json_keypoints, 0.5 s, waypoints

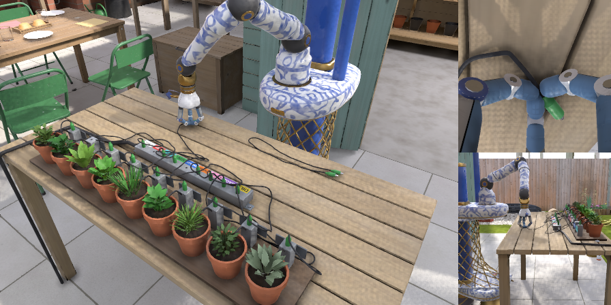R 399 -267 11, 2 0 -100, -96 27 -2, 1, tips 0 -4 132, 12 8 132, -6 5 132. Base. Camera 1261 597 736, -64 -50 -58, -60 80 -1
{"arm": {"points": [397.0, -267.2, 130.9, 409.3, -269.9, 11.1, 388.8, -264.1, 10.8], "thumb": [0.0, -3.9, 132.3], "index": [11.8, 7.7, 131.9], "middle": [-6.3, 4.8, 131.8]}, "base": [0.0, 0.0, 0.000]}

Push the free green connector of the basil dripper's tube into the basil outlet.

{"arm": {"points": [400.7, -270.8, 162.6, 412.3, -273.2, 42.8, 393.0, -267.8, 42.5], "thumb": [0.0, -1.9, 131.3], "index": [9.8, 5.7, 130.9], "middle": [-3.3, 1.9, 129.8]}, "base": [-0.7, 0.4, 0.000]}
